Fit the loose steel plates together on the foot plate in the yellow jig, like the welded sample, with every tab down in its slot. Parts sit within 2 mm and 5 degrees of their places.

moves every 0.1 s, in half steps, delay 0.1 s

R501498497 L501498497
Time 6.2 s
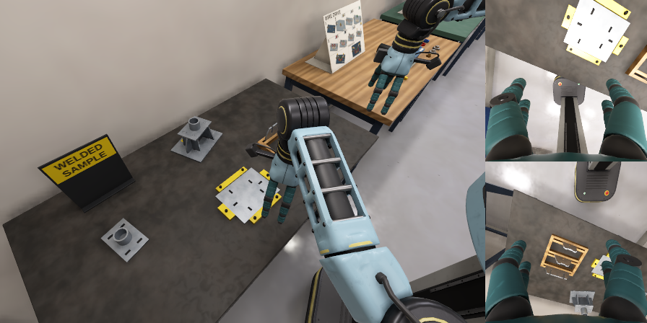C550 R598592395500600500463500407112t519434631i519566631m481566631r481434631e675533401 L523612326500600500537500593112t519566631i519434631m481434631r481566631e543573253

B502502497
B509508489
L500500496 B518515479
B527522469
R493500495 B535528460
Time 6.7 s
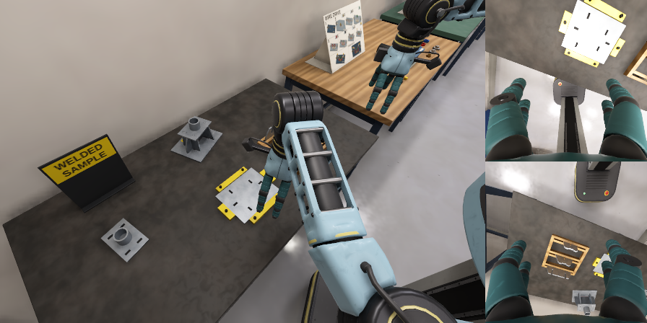C550 R597592395500600500458500409112t519434631i519566631m481566631r481434631e672533396 L517612330500600500542500591112t519566631i519434631m481434631r481566631e533573257

B542534452
B547537446
B551539441
B553541440
B552541440
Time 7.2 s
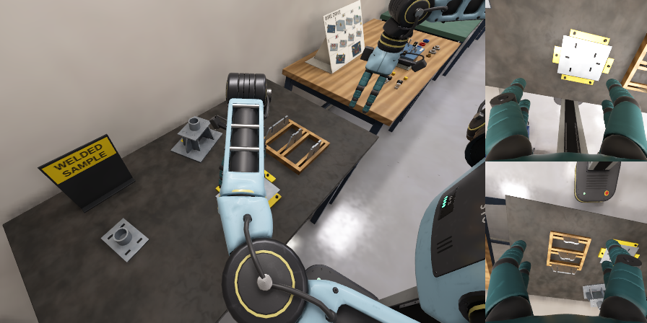C550 R587592396500600500440500420112t519434631i519566631m481566631r481434631e662533382 L497612348500600500560500580112t519566631i519434631m481434631r481566631e498573273

B550539442
B546536446
B541532453
B534527461
B526521470
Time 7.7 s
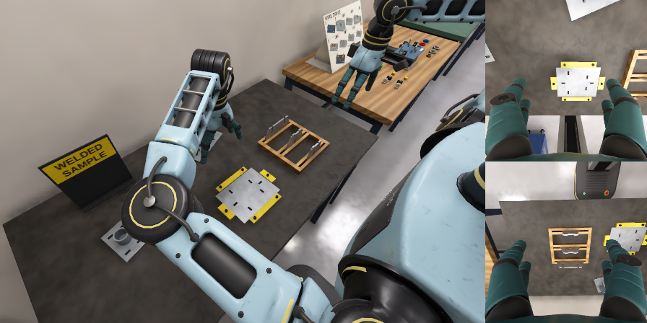C550 R579592399500600500427500432112t519434631i519566631m481566631r481434631e651533370 L481612368500600500574500568112t519566631i519434631m481434631r481566631e469573294

B517515480
B508507490
hold
hold
hold
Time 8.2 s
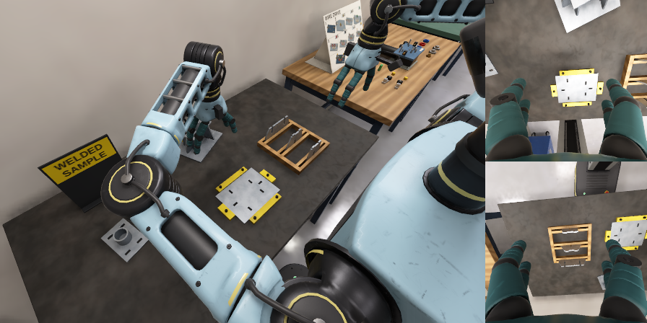C550 R579592399500600500424500435112t519434631i519566631m481566631r481434631e649533368 L480612372500600500576500565112t519566631i519434631m481434631r481566631e463573299

hold
hold
hold
hold
hold
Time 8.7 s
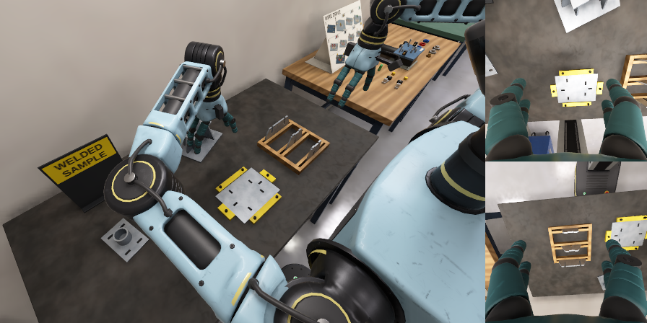C550 R578592399500600500424500435112t519434631i519566631m481566631r481434631e649533368 L479612373500600500576500565112t519566631i519434631m481434631r481566631e464573299

L502498497
hold
hold
hold
hold
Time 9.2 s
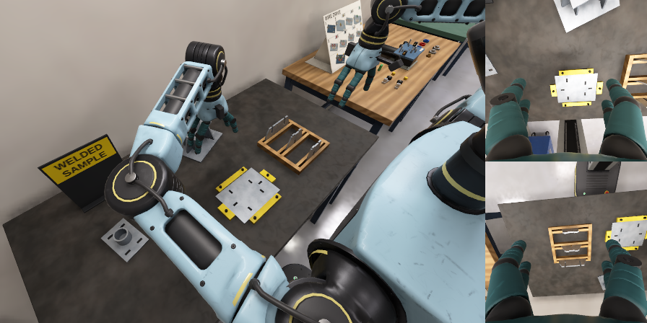C550 R578592399500600500424500435112t519434631i519566631m481566631r481434631e649533369 L479612373500600500576500565112t519566631i519434631m481434631r481566631e464573299

hold
R502498501
R507498515501496506500
R515498535501492513500
R527504560500486522500
R537516581500480529500e546590522
R541538596501470534500e545622533
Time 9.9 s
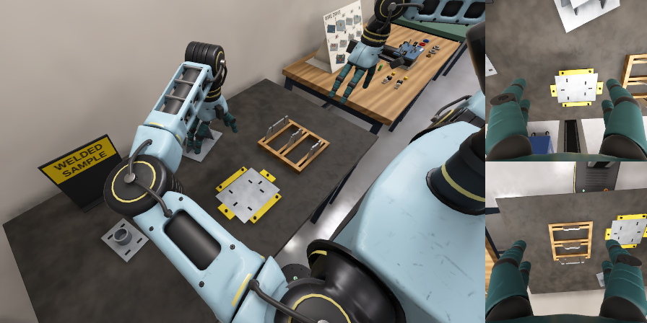C550 R581592405493600499427494432112t519434631i519566631m481566631r481434631e654541370 L479612373500600500576500565112t519566631i519434631m481434631r481566631e464573299

R532564605501460534500e532644546
R512596603502446533500e504656561
R478624592504432527500
R436644575508416520500e437668585
R395648554511402512500e400644589
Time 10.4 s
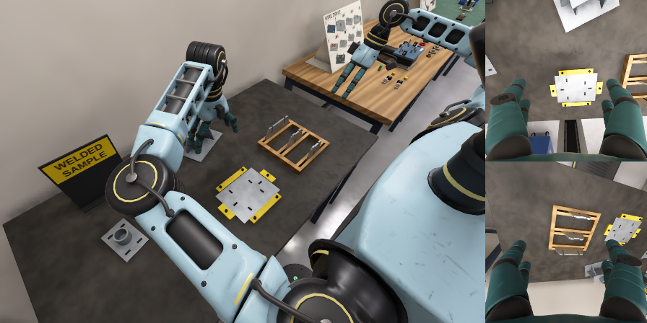C550 R584607425471595492456479413112t519434631i519566631m481566631r481434631e655571381 L480612373500600500576500565112t519566631i519434631m481434631r481566631e464573299

R360638535518390502500e366614590
R338614517526382494500e342574586
R333584507535380485500e333540574
R345554503538386480500e339510557
R365528502539398476500e354492540
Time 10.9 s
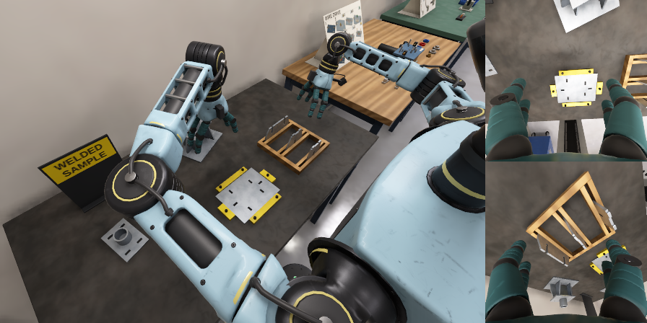C550 R558631432481597483527489404112t519434631i519566631m481566631r481434631e627586397 L479612373500600500576500565112t519566631i519434631m481434631r481566631e463573299

R393510504536416476500e374476528
R422498504531436480500
R449492504523458487500
R473494501515476493500
R488496499
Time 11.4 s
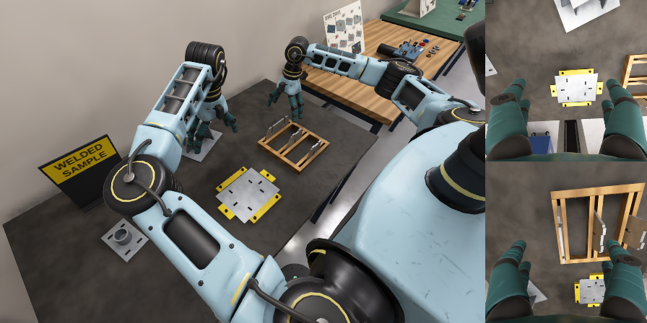C550 R540633433499600498568499427112t519434631i519566631m481566631r481434631e609583400 L479612373500600500576500565112t519566631i519434631m481434631r481566631e464573299

hold
hold
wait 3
R501498496
R502496494
hold
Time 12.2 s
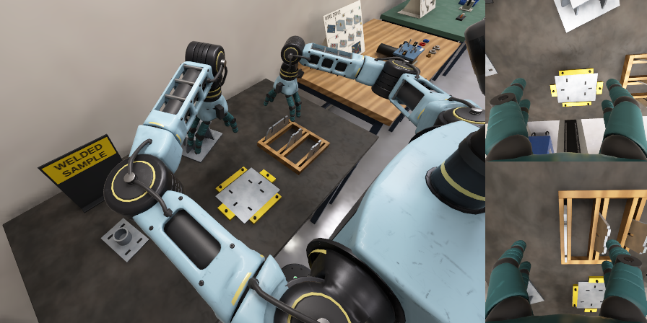C550 R539633433500600500571500429112t519434631i519566631m481566631r481434631e609583400 L479612373500600500576500565112t519566631i519434631m481434631r481566631e464573299

hold
hold
hold
R498526496t500512500i500488500m500488500r500512500
R497554498
R497582498t500511500i500489500m500489500r500511500
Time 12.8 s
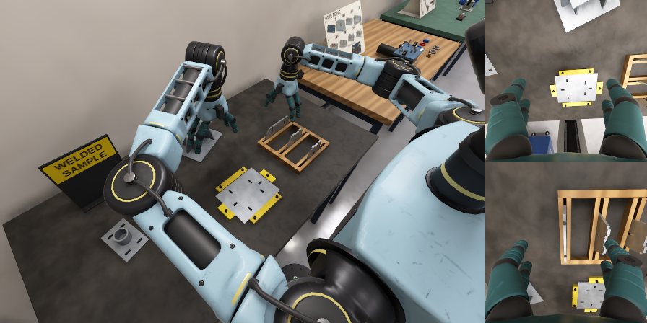C550 R539636433500600500571500429099t519443632i519558632m481558632r481442632e609584400 L480612373500600500576500565112t519566631i519434631m481434631r481566631e464573299

R498594499501500498500t500510499i500490499m500490499r500510499
R499592497t500511500i500489500m500489500r500511500
R499582497t500511500i500489500m500489500r500511500
R501556496t500512500i500489500m500489500r500511500
Rt500512500i500489500m500489500r500511500
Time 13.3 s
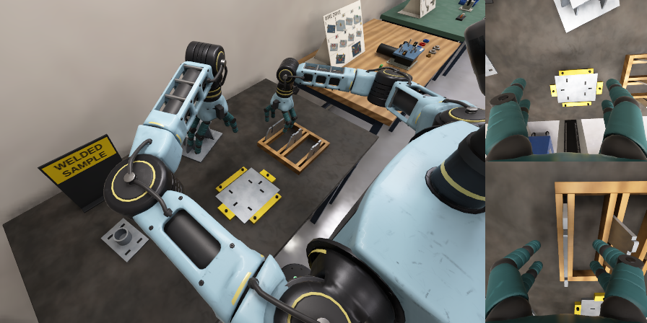C550 R539653433500600500571499429069t519459631i519543631m481543631r481457631e607590399 L479612373500600500576500565112t519566631i519434631m481434631r481566631e464573299

Rt500512500i500489500m500489500r500511500
Rt500512500i500488500m500489500r500511500
Rt500512500i500488500m500488500r500512500
Rt500512500i500488500m500488500r500512500
Rt500506500i500487500m500487500r500513500
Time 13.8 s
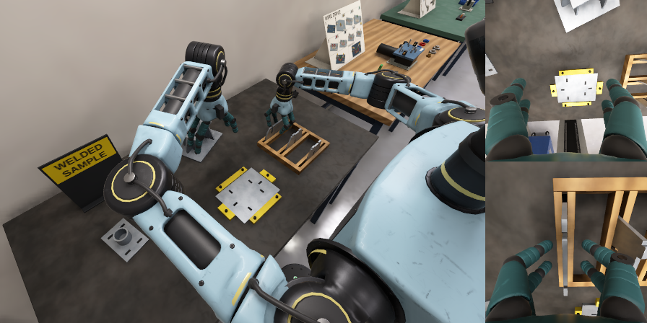C550 R539654433500600500571500429034t519477631i519527632m481527632r481473632e607590399 L479612373500600500576500565112t519566631i519434631m481434631r481566631e464573299

Rt500505500i500494500m500494500r500506500
Ri500494500m500494500r500506500
Rt500506499i500494498m500494498r500506498 Lt500493500i500507500m500507500r500493500
Rt500513495i500482493m500482493r500518493 Lt500488500i500512500m500512500r500488500
Rt500505500i500494500m500494500r500506500 Lt500488500i500512500m500512500r500488500
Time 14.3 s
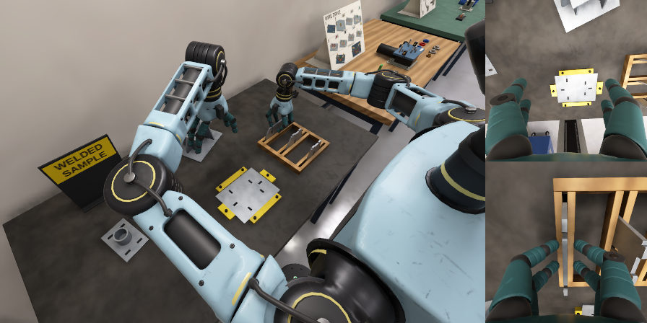C550 R539654433500600500571500429012t519486630i519515630m481515630r481485630e607590399 L479612373500600500576500565104t519560631i519439631m481439631r481561631e464573299

Rt500503501 Lt500489500i500511500m500511500r500489500
Rt500496502i500504502m500504502r500496502 Lt500489500i500511500m500511500r500489500
Rt500508497i500487495m500487495r500513495 Lt500489500i500511500m500511500r500489500
Rt500518491i500473486m500473486r500527486 Lt500500499i500501500m500501500r500499500
Rt500522489i500469481m500469481r500531481 Lt500493500i500512500m500512500r500488500
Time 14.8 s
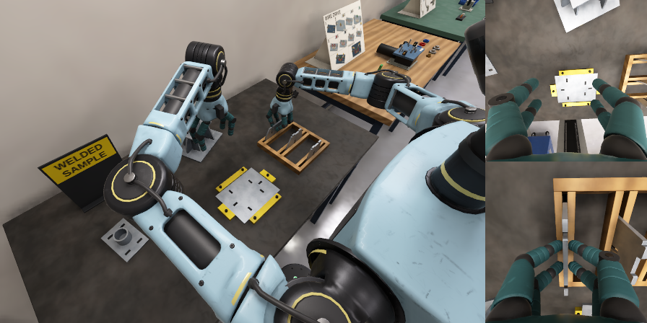C550 R539654433500600500571500429001t519491629i519508629m481508629r481491629e607590399 L479612373500600500576500565074t519544631i519454631m481454631r481546631e464573299

Rt500519489 Lt500497500i500504500m500504500r500496500
Rt500518490
Lt500494499i500507499m500507499r500493499
Lt500499500i500500499m500500499r500500499
L496502492
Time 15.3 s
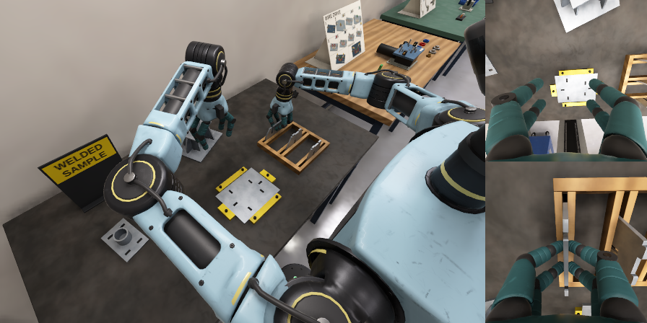C550 R539654433500600500571500429000t519492629i519508629m481508629r481492629e607590399 L479612373500600500576500565061t519539631i519462631m481462631r481538631e464573299

L477510477500498500500i500497500m500497500r500503500
L453522458500494500500
R499494497 L428534436500492500500t500501500
R499488497 L409544421500490500500
R499466497 L396548412500488500500
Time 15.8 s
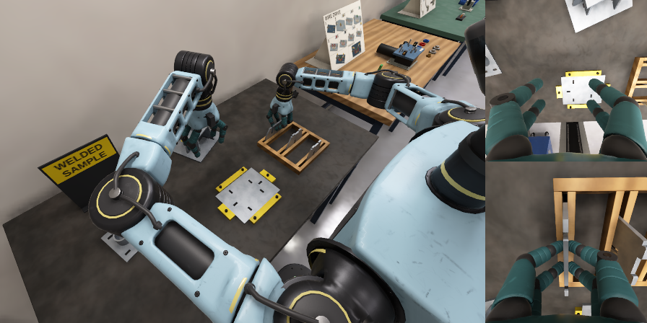C550 R539654433500600500571500429000t519492629i519508629m481508629r481492629e607590399 L470617365500600500574500568066t519541631i519459631m481459631r481541631e458576290

R499442494 L394552408500488500500
R495418482 L390552405500488500500
R487412462 L393552405500488500500
R471428429 L391552404500488500500
R456456397 L392552406500488500500
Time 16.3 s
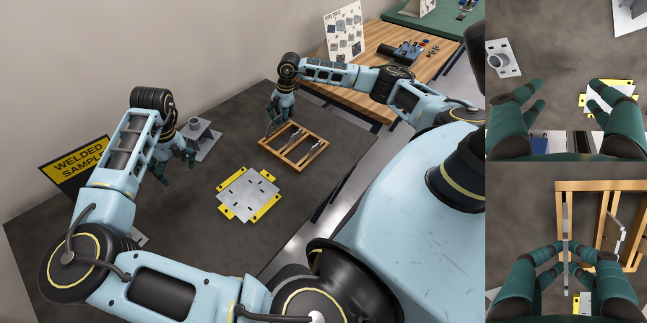C550 R537642429500600500570500429000t519492629i519508629m481508629r481492629e608586400 L449627348500600501568499573066t519541631i519459631m481459631r481541631e450580271

R447478376 L390554405499488502500
R444490367 L391552408499488502500
R444494362 L392552406499488502500
R443496361 L394552408500488500500
R444496359e441508494 L397556410500488500500
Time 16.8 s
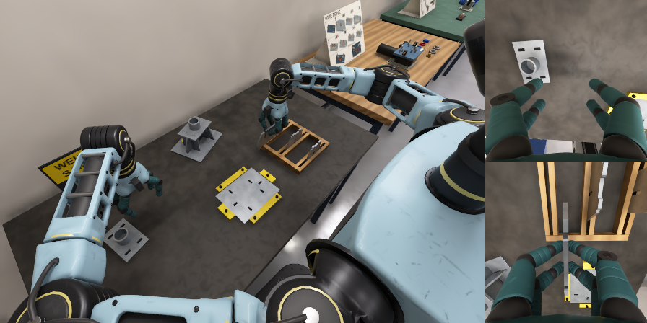C550 R526639405500600501570500429000t519492629i519508629m481508629r481492629e603588399 L428638330500600500562499579066t519541631i519459631m481459631r481541631e449583256

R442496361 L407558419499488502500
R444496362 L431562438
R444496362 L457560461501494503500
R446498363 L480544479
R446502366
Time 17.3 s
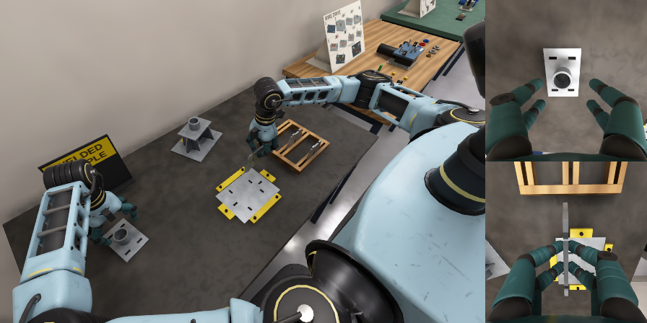C550 R515639378501600501570500429000t519492629i519508629m481508629r481492629e589590397 L414649319500600500557500582066t519541631i519459631m481459631r481541631e449586251

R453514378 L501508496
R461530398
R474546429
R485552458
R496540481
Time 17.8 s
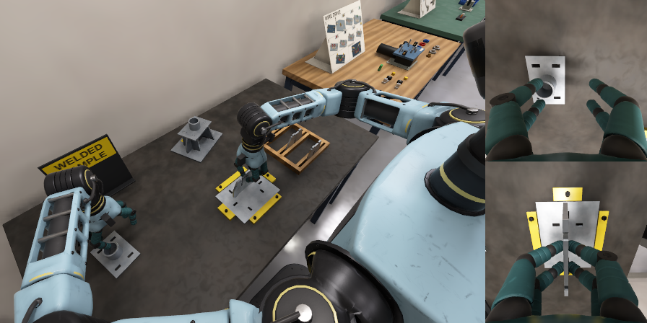C550 R507646360501600500571500429000t519492629i519508629m481508629r481492629e577594391 L414651319500600500557500582066t519541631i519459631m481459631r481541631e449586251

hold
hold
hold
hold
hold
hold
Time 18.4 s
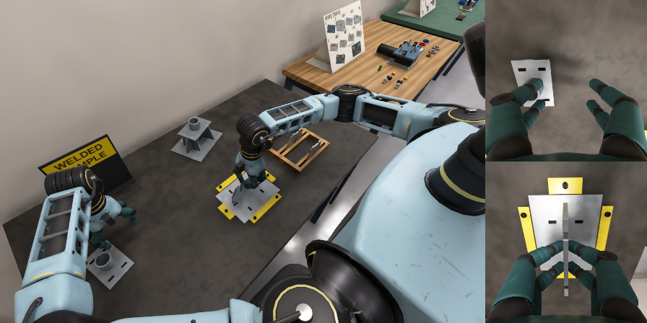C550 R506649359500600500571500429000t519492629i519508629m481508629r481492629e576595390 L414651319500600500557500582066t519541631i519459631m481459631r481541631e449586251

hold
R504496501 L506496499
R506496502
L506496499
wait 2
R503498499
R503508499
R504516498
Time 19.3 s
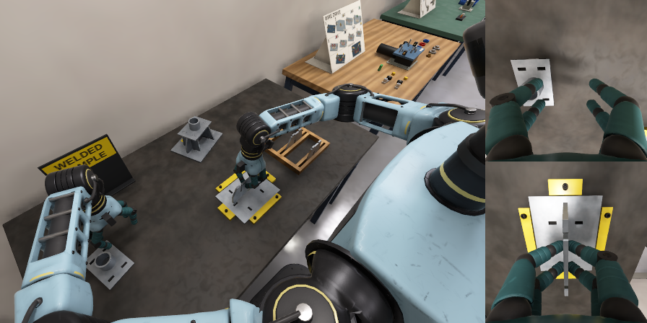C550 R507649359500600500571500429000t519492629i519508629m481508629r481492629e577596390 L414650319500600500557500582066t519541631i519459631m481459631r481541631e449586250

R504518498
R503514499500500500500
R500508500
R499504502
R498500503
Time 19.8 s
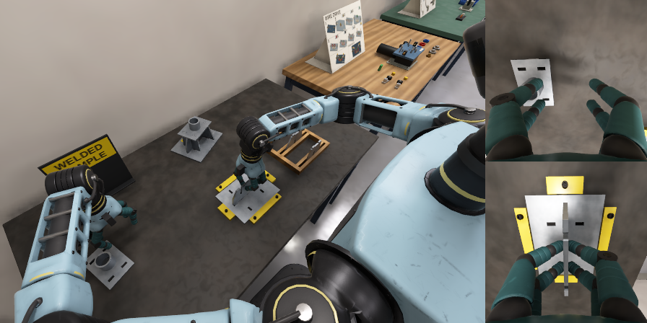C550 R507653359501600500571500429000t519492629i519508629m481508629r481492629e577597390 L414650319500600500557500582066t519541631i519459631m481459631r481541631e449586250

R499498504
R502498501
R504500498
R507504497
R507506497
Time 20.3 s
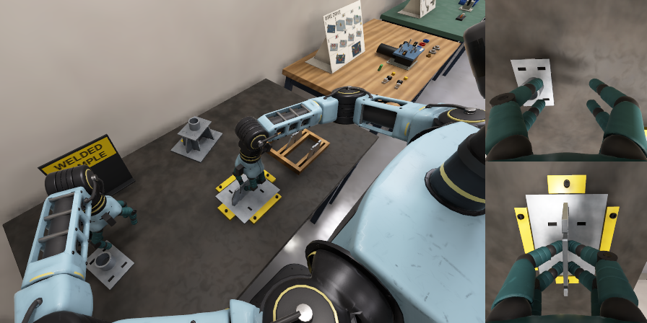C550 R506653360501600500571499429000t519492629i519508629m481508629r481492629e577597390 L414650319500600500557500582066t519541631i519459631m481459631r481541631e449586250

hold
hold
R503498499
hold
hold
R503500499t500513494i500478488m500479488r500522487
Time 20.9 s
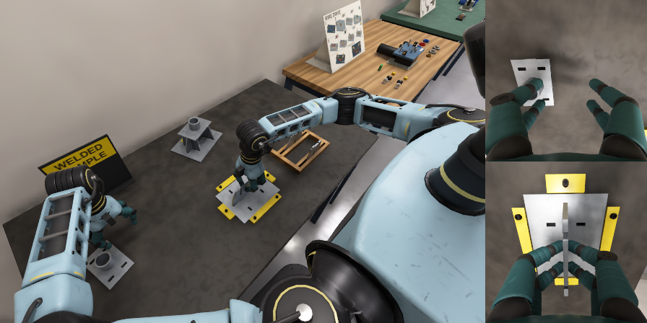C550 R507654359501600500571500429000t519492629i519508629m481508629r481492629e577597390 L414650319500600500557500582066t519541631i519459631m481459631r481541631e449586250

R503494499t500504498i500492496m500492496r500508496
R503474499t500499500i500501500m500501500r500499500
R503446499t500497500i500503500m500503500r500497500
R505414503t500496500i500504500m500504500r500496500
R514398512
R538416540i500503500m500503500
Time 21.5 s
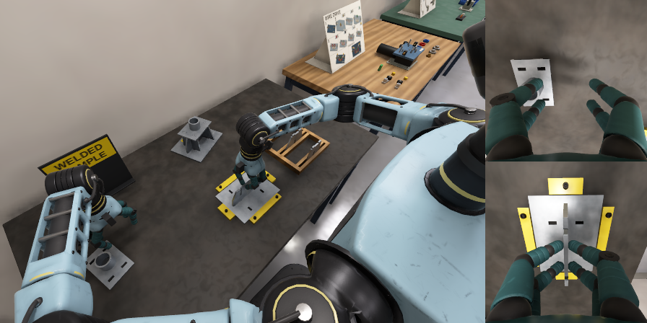C550 R507646360500600500571500429007t519488630i519511629m481511629r481488630e577593391 L414650319500600500557500582066t519541631i519459631m481459631r481541631e449586250

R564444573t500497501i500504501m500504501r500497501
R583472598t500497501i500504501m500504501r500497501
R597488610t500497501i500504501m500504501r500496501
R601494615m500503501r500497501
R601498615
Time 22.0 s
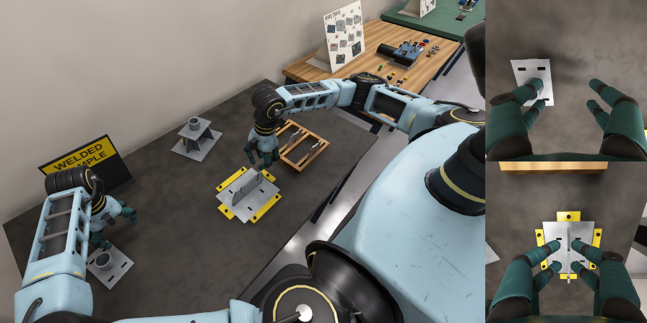C550 R519637375500600500571500429016t519484631i519516630m481516630r481484630e594589398 L414650319500600500557500582066t519541631i519459631m481459631r481541631e449586250

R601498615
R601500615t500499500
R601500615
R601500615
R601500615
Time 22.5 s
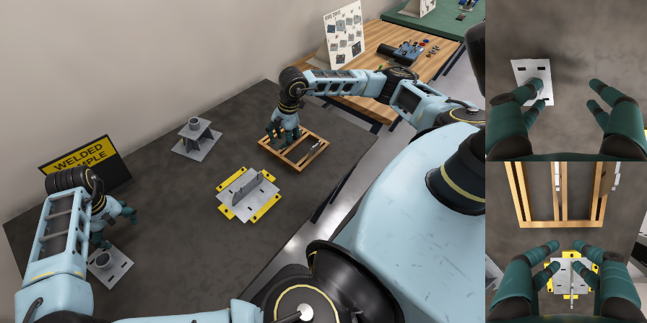C550 R538637397500600500571500429018t519483631i519517631m481517631r481483631e616586399 L414650319500600501557500582066t519541631i519459631m481459631r481541631e449586250

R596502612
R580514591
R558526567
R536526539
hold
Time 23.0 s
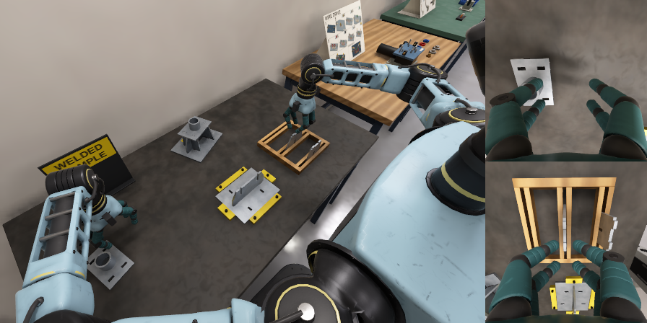C550 R553639416500600499571499429018t519483631i519517631m481517631r481483631e628585397 L415650319500600500557500582066t519541631i519459631m481459631r481541631e449586250

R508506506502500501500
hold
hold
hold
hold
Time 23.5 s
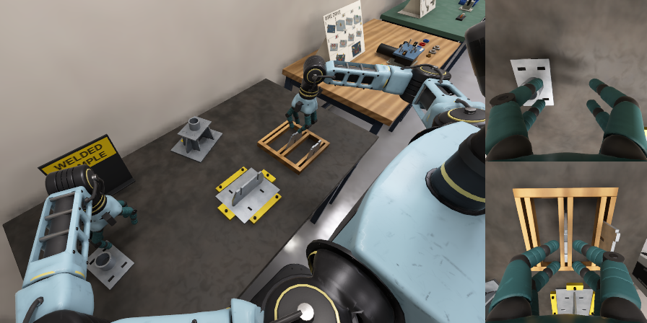C550 R555641418500600500571500429018t519483631i519517631m481517631r481483631e629585396 L414650319500600500557500582066t519541631i519459631m481459631r481541631e449586250

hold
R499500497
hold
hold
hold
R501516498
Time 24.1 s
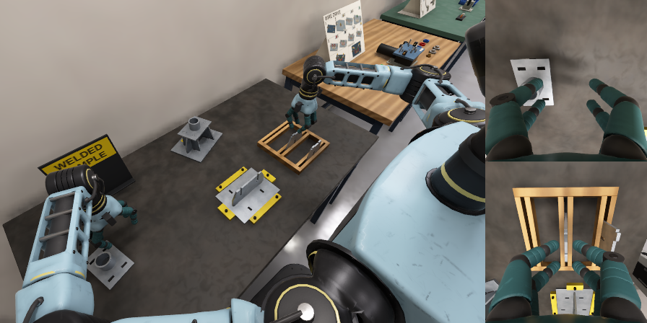C550 R555641417500600500571500429018t519483631i519517631m481517631r481483631e629585396 L414650319500600500557500582066t519541631i519459631m481459631r481541631e449586250

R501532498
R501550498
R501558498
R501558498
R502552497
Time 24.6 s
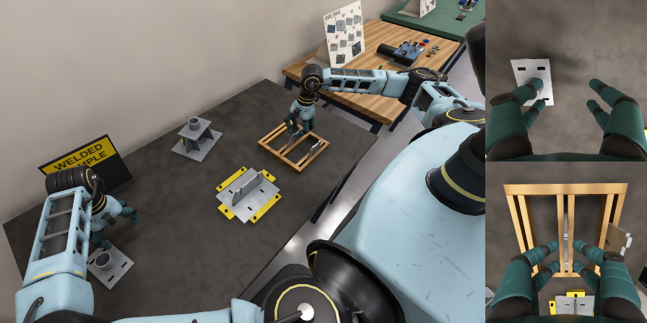C550 R554650417500600500571500429018t519483631i519517631m481517631r481483631e628587396 L414650319500600500557500582066t519541631i519459631m481459631r481541631e449586250

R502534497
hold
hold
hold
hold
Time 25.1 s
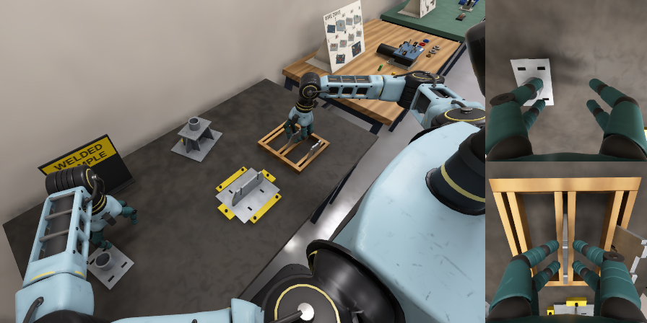C550 R554654417500600500571500429018t519483631i519517631m481517631r481483631e628589396 L414650319500600500557500582066t519541631i519459631m481459631r481541631e449586250

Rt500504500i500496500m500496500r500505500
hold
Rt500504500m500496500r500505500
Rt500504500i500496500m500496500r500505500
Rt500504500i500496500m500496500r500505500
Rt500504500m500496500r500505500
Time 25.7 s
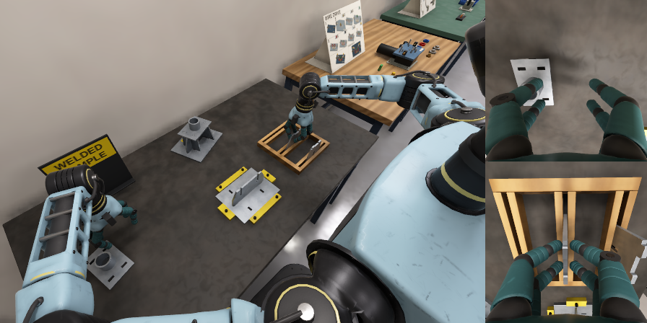C550 R554654417500600500571500429007t519489631i519512631m481512631r481489631e628589396 L414650319500600500557500582066t519541631i519459631m481459631r481541631e449586250

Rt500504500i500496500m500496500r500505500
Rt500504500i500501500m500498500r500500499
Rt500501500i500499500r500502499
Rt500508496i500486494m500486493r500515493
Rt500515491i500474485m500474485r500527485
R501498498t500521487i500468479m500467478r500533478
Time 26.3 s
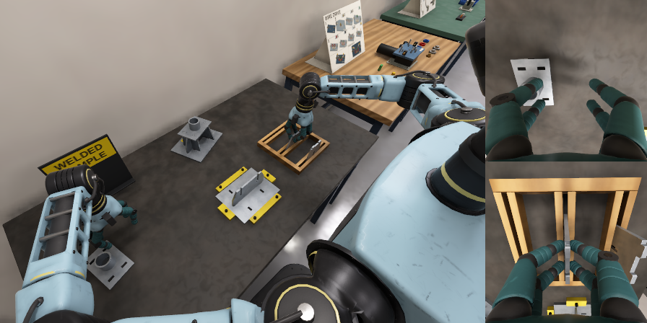C550 R554654417500600500571500429001t519492631i519510631m481510631r481492631e628589396 L414650319500600500557500582066t519541631i519459631m481459631r481541631e449586250

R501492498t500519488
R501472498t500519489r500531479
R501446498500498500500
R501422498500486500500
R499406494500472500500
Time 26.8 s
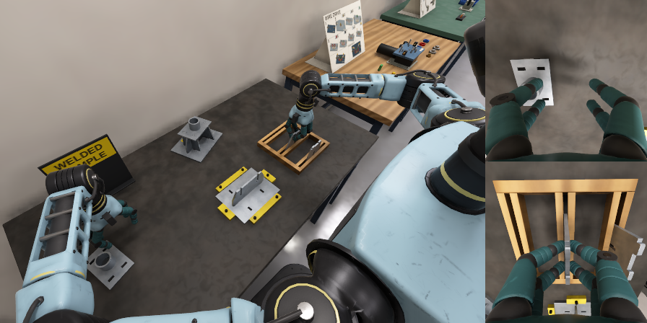C550 R554650417500600500571500430000t519493629i519509630m481509631r481493631e628587396 L414650319500600500557500582066t519541631i519459631m481459631r481541631e449586250

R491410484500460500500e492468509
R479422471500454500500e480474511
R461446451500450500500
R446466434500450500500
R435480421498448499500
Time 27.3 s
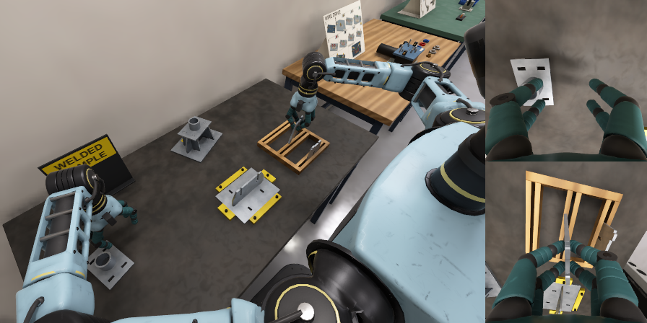C550 R551635413500600500587500451000t519493629i519509630m481509631r481493631e625583398 L415650319500600500557500582066t519541631i519459631m481459631r481541631e449586250

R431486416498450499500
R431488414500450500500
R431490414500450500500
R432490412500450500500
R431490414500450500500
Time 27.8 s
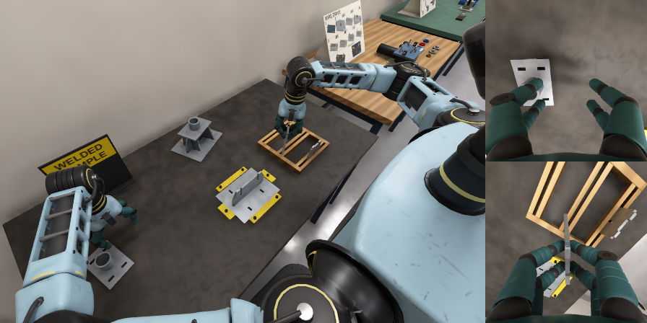C550 R537633397501600500599499483000t519493629i519509630m481509631r481493631e612585400 L414650319500600500557500582066t519541631i519459631m481459631r481541631e449586250

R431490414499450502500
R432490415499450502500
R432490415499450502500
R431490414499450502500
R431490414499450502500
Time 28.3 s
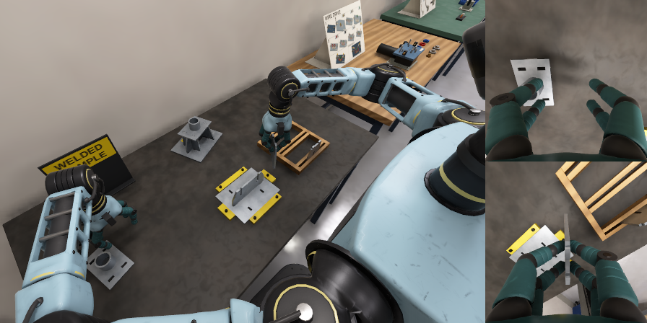C550 R523632380501600500599499517000t519493629i519509630m481509631r481493631e595586399 L414650319500600500557500582066t519541631i519459631m481459631r481541631e449586250

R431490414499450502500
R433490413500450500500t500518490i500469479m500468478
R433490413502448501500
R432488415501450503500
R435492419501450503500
